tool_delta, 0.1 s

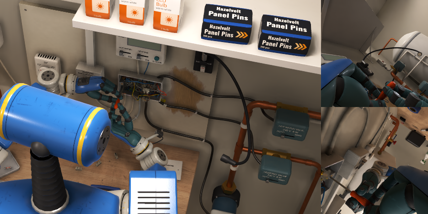R -64 1223 1192, -17 -95 25, -95 23 23, 0, tips 15 37 124, 16 56 126, 6 44 63. L -64 1215 1221, 83 56 -1, -56 82 13, 1, tips 15 -35 124, 16 -57 125, 6 -45 62. Camera 1515, 4 71 70, 100 -6 0

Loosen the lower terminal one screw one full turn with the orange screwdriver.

R502500501500500500500t505535483i507463479m500500500 L499501501498500500504t500502500i500498500m500500500
